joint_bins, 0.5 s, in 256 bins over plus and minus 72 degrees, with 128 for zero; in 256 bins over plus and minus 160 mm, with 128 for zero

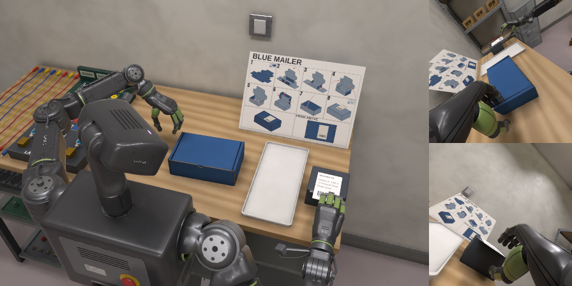R joints -45 34 33 125 42 6 3, 384 -429 927, 86 -3 -51, 51 -2 86, 52, tips 15 13 124, 21 80 125, 4 81 125, -13 81 122, -27 83 109. L joints 90 36 -84 69 121 -75 -54, 544 140 971, -8 -3 -100, -9 100 -2, 39, tips 15 -20 124, 21 -74 125, 4 -74 125, -13 -75 121, -28 -76 109. Torso joints 380. Base. Camera -419 -379 1868, 70 25 -67, 31 -95 -3

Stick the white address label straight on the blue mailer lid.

136 129 125 125 127 124 127 95 129 141 127 128 121 127 128 123 127 128 123 128 128 122 128 128 128 128 128 128 128 128 115 128 129 128 128 126 128 128 126 128 128 127 128 128 127 128 128 128 128 128
